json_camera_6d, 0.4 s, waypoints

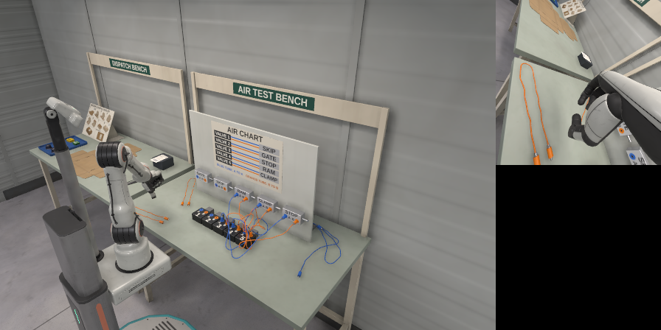R -546 166 2006, 20 77 61, -24 -57 79, 14, tips 24 42 154, 25 91 157, 9 62 105, -14 57 93, -30 56 84. Base. Camera 2063, -2 -89 -46
{"arm": {"position": [-0.546, 0.166, 2.006], "rotation": [-0.951, 0.301, -0.069, -0.237, -0.566, 0.790], "gripper": 0.014, "thumb": [0.024, 0.042, 0.154], "index": [0.025, 0.091, 0.157], "middle": [0.009, 0.062, 0.105], "ring": [-0.014, 0.057, 0.093], "little": [-0.030, 0.056, 0.084]}, "base": [0.000, 0.000, 0.000]}

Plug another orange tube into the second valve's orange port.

{"arm": {"position": [-0.534, 0.183, 2.010], "rotation": [-0.778, 0.463, -0.425, -0.608, -0.382, 0.696], "gripper": 0.014, "thumb": [0.024, 0.042, 0.154], "index": [0.025, 0.092, 0.157], "middle": [0.008, 0.062, 0.105], "ring": [-0.014, 0.057, 0.093], "little": [-0.030, 0.056, 0.084]}, "base": [0.000, 0.000, 0.000]}
